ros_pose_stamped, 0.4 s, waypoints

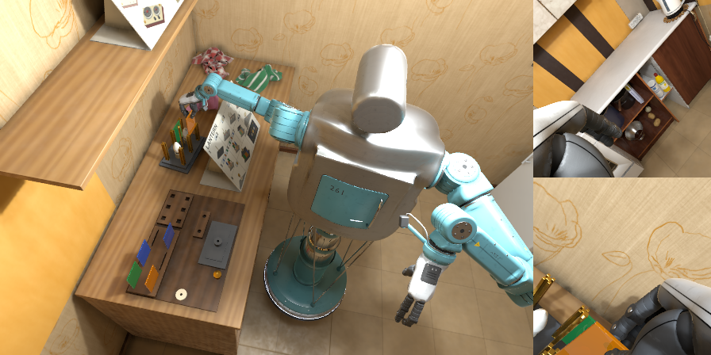R -186 -710 223, 0 -4 -100, 3 -100 4, 0, tips 15 39 124, 24 53 125, 6 53 125. L 376 171 473, 0 0 -100, -100 0 0, 96, tips 15 12 123, 21 -106 124, 4 -106 125. Base. Camera 722 -114 1271, -56 -14 -82, -33 94 7
right_pose: {position: {x: -0.1857, y: -0.7099, z: 0.2226}, orientation: {x: 1.000, y: 0.013, z: -0.002, w: 0.019}}
right_gripper: {position: 0.0000}
right_thumb: {thumb_x: 0.0152, thumb_y: 0.0388, thumb_z: 0.1238}
right_index: {index_x: 0.0236, index_y: 0.0530, index_z: 0.1254}
right_middle: {middle_x: 0.0064, middle_y: 0.0534, middle_z: 0.1247}
left_pose: {position: {x: 0.3757, y: 0.1713, z: 0.4732}, orientation: {x: 0.707, y: -0.707, z: 0.000, w: 0.000}}
left_gripper: {position: 0.0960}
left_thumb: {thumb_x: 0.0152, thumb_y: 0.0120, thumb_z: 0.1231}
left_index: {index_x: 0.0212, index_y: -0.1057, index_z: 0.1242}
left_middle: {middle_x: 0.0041, middle_y: -0.1062, middle_z: 0.1253}
base: {forward: 0.0000, left: 0.0000, turn_left: 0.000}

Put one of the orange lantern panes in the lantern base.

right_pose: {position: {x: -0.1858, y: -0.7091, z: 0.1805}, orientation: {x: 1.000, y: 0.013, z: -0.003, w: -0.001}}
right_thumb: {thumb_x: 0.0163, thumb_y: 0.0503, thumb_z: 0.1200}
right_index: {index_x: 0.0217, index_y: 0.0462, index_z: 0.1226}
right_middle: {middle_x: 0.0063, middle_y: 0.0480, middle_z: 0.1219}
left_pose: {position: {x: 0.3757, y: 0.1712, z: 0.4732}, orientation: {x: 0.707, y: -0.707, z: 0.000, w: 0.000}}
base: {forward: -0.0002, left: 0.0000, turn_left: 0.000}
